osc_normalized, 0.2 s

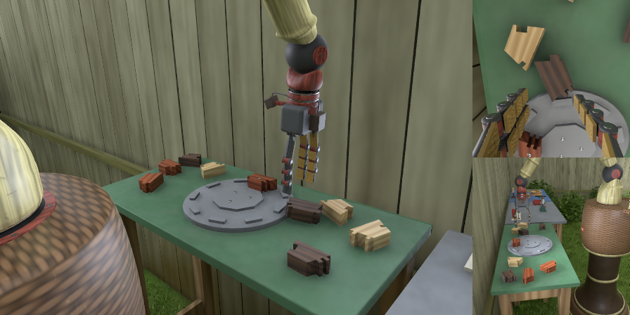R 624 -33 92, 3 9 -100, -100 -8 -3, 68. Base. Camera -9 -478 416, 67 67 -33, 70 -72 -5

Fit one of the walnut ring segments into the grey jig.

[-0.011, -0.099, -0.025, 0.050, -0.005, 0.284, -0.03, 0.000, 0.000, 0.000]
